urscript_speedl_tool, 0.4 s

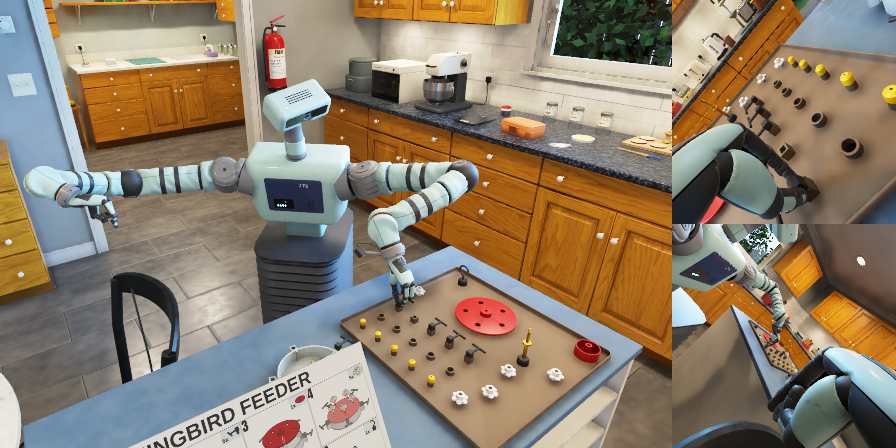R -601 551 1100, 42 91 -6, 89 -43 -14, 0, tips 18 37 67, 15 40 105, 5 37 63. L 162 717 976, 0 100 0, -58 0 82, 3, tips 13 -27 105, 13 -47 105, 5 -36 60. Base. Camera 752, 0 45 89, 100 1 0

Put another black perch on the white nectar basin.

speedl(in_tool([0.000, 0.000, 0.000, 0.00, 0.00, 0.00]), a=5) # right
rq_move(255) # right
set_thumb([0.000, 0.000, 0.000]) # right
set_index([0.000, 0.000, 0.000]) # right
set_middle([0.000, 0.000, 0.000]) # right
speedl(in_tool([0.000, 0.000, -0.009, 0.00, 0.00, 0.00]), a=5) # left
rq_move(255) # left
set_thumb([-0.002, 0.004, -0.001]) # left
set_index([0.000, 0.000, 0.000]) # left
set_middle([0.000, 0.000, -0.009]) # left
set_base([0.000, 0.000, 0.000])
